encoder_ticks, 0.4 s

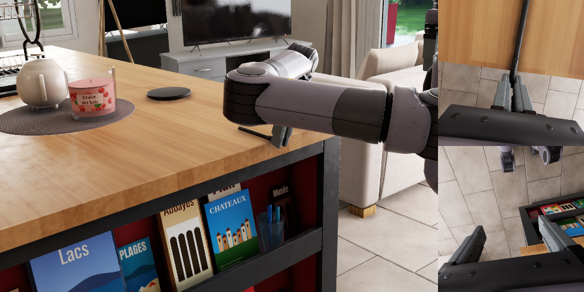R joints 120 43 -81 116 -56 106 -100, 314 -172 1035, 0 0 -100, 0 100 0, 94. L joints 97 37 -92 102 79 -83 -114, 505 163 878, 33 0 -95, 0 -100 0, 10. Torso joints 254. Camera -361 941 1272, 78 -54 -33, -59 -81 -5
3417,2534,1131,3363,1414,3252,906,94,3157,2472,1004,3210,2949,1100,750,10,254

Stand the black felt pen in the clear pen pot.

3417,2535,1130,3365,1413,3251,906,94,3203,2464,1035,3202,2995,1050,812,0,255
